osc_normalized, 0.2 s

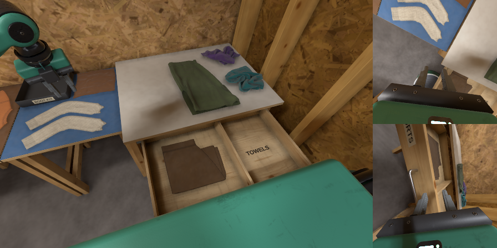R 165 -317 141, 89 15 -42, 43 1 90, 39. L 624 224 457, 17 5 -98, 30 -95 0, 35. Base. Head -17 53. Camera 125 -23 811, 58 -18 -80, -30 -96 0

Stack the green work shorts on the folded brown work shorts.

[-0.002, 0.000, 0.100, 0.000, 0.000, 0.000, 0.30, 0.004, -0.004, 0.100, 0.000, 0.000, 0.000, 0.36, 0.000, 0.000, 0.000, 0.000, 0.000]
